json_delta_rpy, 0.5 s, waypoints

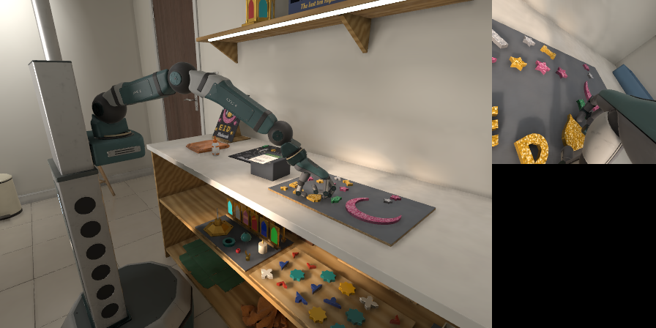R 453 -647 7, -6 -4 -100, 58 -81 0, 28, tips 16 17 107, 16 77 108, 7 44 74. Base. Camera -195 -1080 379, 61 72 -32, 76 -65 -2

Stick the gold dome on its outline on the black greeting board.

{"arm": {"position": {"x": 0.3, "y": -0.1, "z": -0.2}, "grip": 0.23, "thumb": {"thumb_x": 0.6, "thumb_y": 3.6, "thumb_z": -0.9}, "index": {"index_x": 0.0, "index_y": -5.0, "index_z": 0.0}, "middle": {"middle_x": 0.0, "middle_y": 0.0, "middle_z": 0.1}}}
